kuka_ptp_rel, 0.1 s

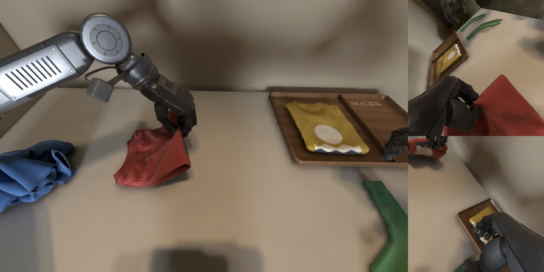R joints 124 104 -79 128 105 -79 3, 358 -356 944, 1 0 -100, 91 42 1, 55, tips 15 12 124, 21 82 125, 4 82 125, -12 82 122, -28 84 109. L joints 108 38 -79 100 111 -75 -29, 483 85 896, 1 6 -100, 3 100 6, 0, tips 17 -44 122, 22 -60 125, 3 -58 125, -13 -54 122, -28 -56 110. Torso joints 139. Base. Head 0 36. Camera 198 26 1211, 65 -2 -76, 0 -100 2

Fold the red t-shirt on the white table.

R: GRIP(55.0)
L: PTP_REL {A1 0.06, A2 0.12, A3 0.09, A4 0.14, A5 0.07, A6 -0.09, A7 0.08}
L: GRIP(0.0)
L: SET_thumb({thumb_x 0.0, thumb_y -0.9, thumb_z 0.2})
L: SET_little({little_x 0.0, little_y 0.9, little_z 0.0})
